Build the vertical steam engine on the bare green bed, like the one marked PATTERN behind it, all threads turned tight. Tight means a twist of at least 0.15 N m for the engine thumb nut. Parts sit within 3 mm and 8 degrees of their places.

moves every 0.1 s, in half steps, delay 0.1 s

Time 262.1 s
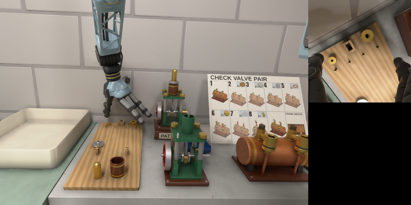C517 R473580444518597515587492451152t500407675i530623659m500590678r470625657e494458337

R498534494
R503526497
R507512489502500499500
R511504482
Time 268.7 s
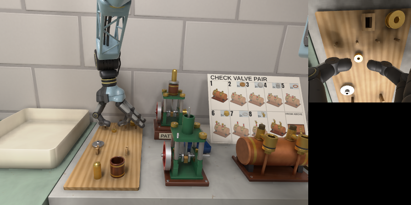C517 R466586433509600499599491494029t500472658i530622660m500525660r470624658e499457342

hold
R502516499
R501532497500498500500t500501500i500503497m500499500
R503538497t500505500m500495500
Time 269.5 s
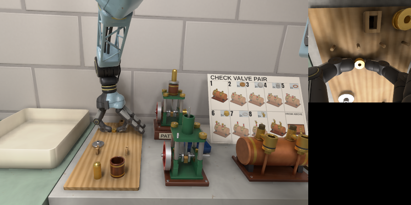C517 R466593433509600499599491495020t500478657i530621661m500521660r470622659e500463343

Ri500494504r500492506
Rt500503499i500493506m500495498r500493505
Ri500492506m500495499r500496503
Ri500492505r500499501
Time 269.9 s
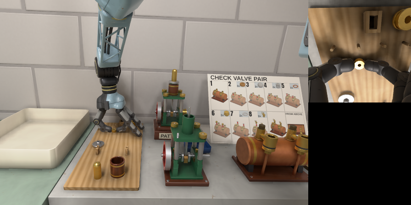C517 R466593433509600499599491494017t500478656i530613666m500519659r470608670e500463343

Rt500503500i500493505
Ri500494504m500495498r500500499
R502496499i500495503m500494498
R504468494500496500500t500504499i500499501
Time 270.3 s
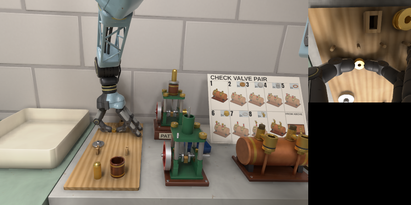C517 R466593433509600499599491494017t500478657i530606672m500519659r470606672e500463343

R508438487500490500500i500499501r500502499
R517428469501476502500
R533444447500462500500i500501499
R544458433499450498500
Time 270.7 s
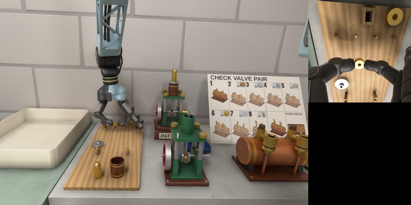C517 R470581427508600501599492511017t500479657i530605672m500519660r470607671e496443338

R549466423499442498500
R553468418499438498500
R555468415499436498500
R553468418499434498500
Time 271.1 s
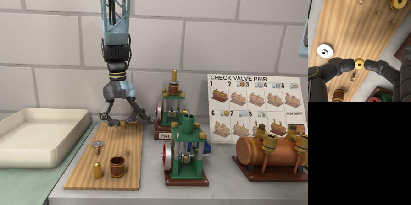C517 R480574411507600505585491552017t500479657i530602674m500519660r470607671e497419332

R555468422499434498500
R556468425497436499500
R557468429497436499500
R554470432497436499500
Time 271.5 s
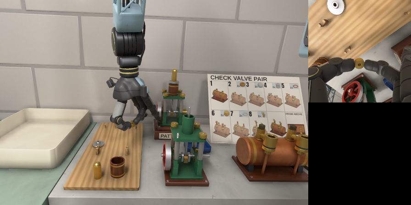C517 R492568395504600508551491585017t500479657i530602674m500519660r470608671e507400331

R555470436499436498500
R554470439499436498500
R554470441497436499500
R556470444497436499500
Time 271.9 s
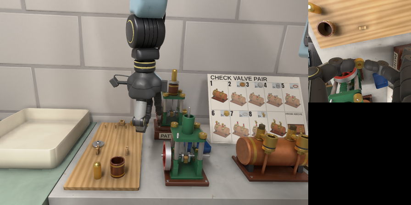C517 R502562382501600510506490599017t500479657i530602674m500519660r470608671e520386332

R555470449497436499500
R554470451497436499500
R554470453497436499500
R555470455500436500500
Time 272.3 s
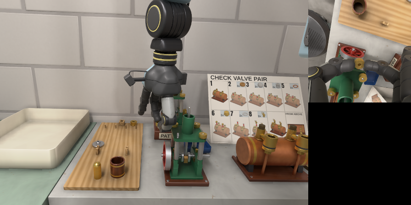C517 R514555371497600509460491591017t500479657i530602674m500519660r470608671e534376334

R554472458500438500500
R543486465497450499500
R528512476497466499500
R513526489497482499500
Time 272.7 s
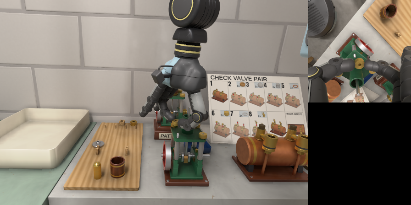C517 R523554363494600507428491569017t500479657i530602674m500519660r470608671e545372335

hold
hold
R502498499
hold
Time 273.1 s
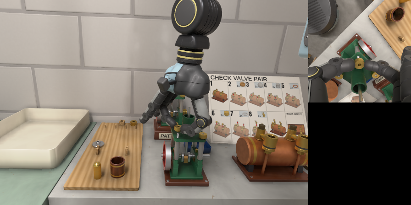C517 R523555363494600506428492569017t500479657i530602674m500519660r470608671e545373337

R500502500
R501506502501502502500
R503510501
R503512501
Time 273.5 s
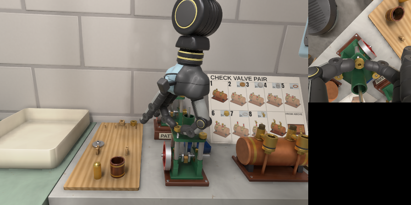C517 R523556364494600506428491569017t500479657i530602674m500519660r470608671e545374338

R501510502
R500510500
R502510499
R500510500
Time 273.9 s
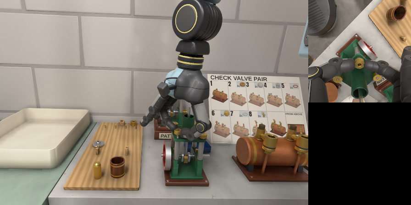C517 R523558364494600506428491569017t500479657i530602674m500519660r470608671e544376339

R500508500
R500506500
hold
hold
R500500500
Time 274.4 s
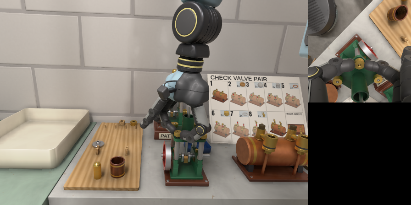C517 R523559364494600506428491569016t500479657i530602674m500519659r470608671e543377339

hold
hold
hold
R500500500
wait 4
R500500500
hold
hold
hold
R500502500t500502499i500504498m500496498
R501504502t500501500i500501499m500499500
R501504502497500497500t500499500i500499500m500501500
R500502500494500494500i500499501
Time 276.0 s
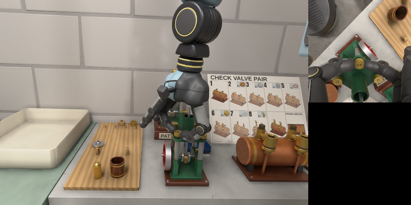C517 R523559364494600506428491569017t500478657i530603673m500519660r470608671e543377340

R500502500491500490500t500499500i500496502m500501500
R501500504491500490500t500499500m500501500
R503500522t500498500i500503498m500502500r500503498
R501500535t500498500i500504498
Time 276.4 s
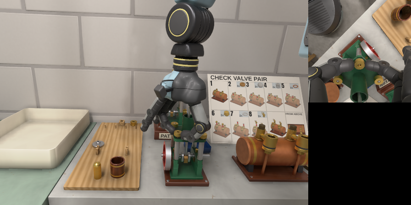C517 R523559364500600500428500569021t500477657i530599675m500521660r470608671e543378341

R480500511t500499500
R464500472t500501499
R479498448i500502499
R513498456t500506498
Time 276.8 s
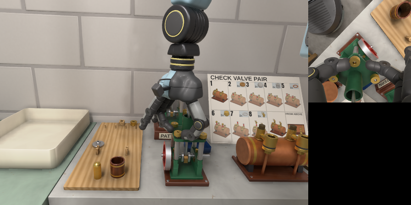C517 R520560363500600500428500569028t500471659i530603673m500522660r470610669e540378339

R549500497t500504499i500507496r500504497
R553500535t500502500i500510493r500507495
R523500551i500512491
R481502540i500507495m500493498r500507495
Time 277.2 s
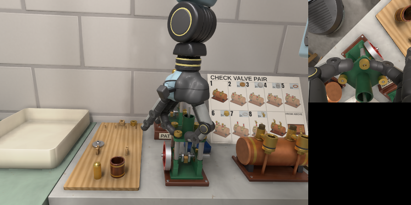C517 R527560364500600500428500569027t500475657i530611668m500526661r470614666e545378342

R451500503i500506495m500498499r500506495
R447500467i500508493r500506495
R477498449t500502500i500505496
R514498458t500506498i500508493
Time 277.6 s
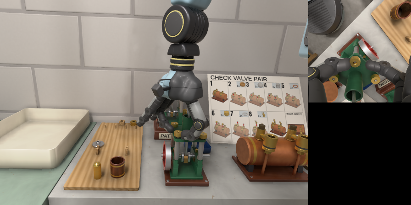C517 R520560363500600500428500569028t500471659i530616664m500522660r470621661e540378339

R549500495i500505496r500502498
R553500533t500501500i500505496
R523500551i500505496m500496499r500502498
R482500542i500503497m500493498
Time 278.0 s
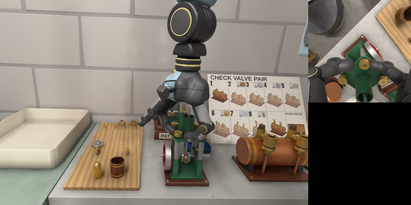C517 R527560364500600500428500569027t500476658i530621660m500526661r470621660e545378342

R451500505i500502498r500504496
R449500466m500499500
R477500447r500504496
R514498458t500506497m500501500r500505496
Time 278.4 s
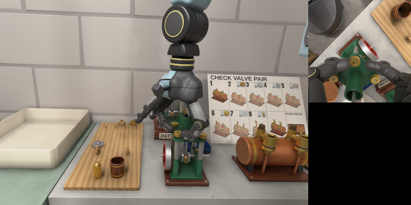C517 R520560363500600500428500569028t500471660i530624658m500522660r470621660e540378339

R547500495
R553500533t500501499r500503497
R523500551m500496499
R482500542t500500501m500493498
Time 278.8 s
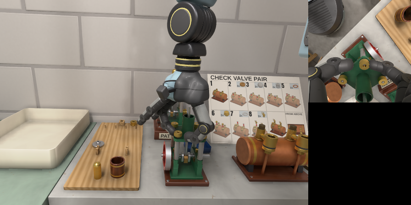C517 R527560364500600500428500569027t500476657i530624658m500526661r470625657e545378342

R451498505
R449500466m500499500
R477500447t500502499
R514500458t500506497
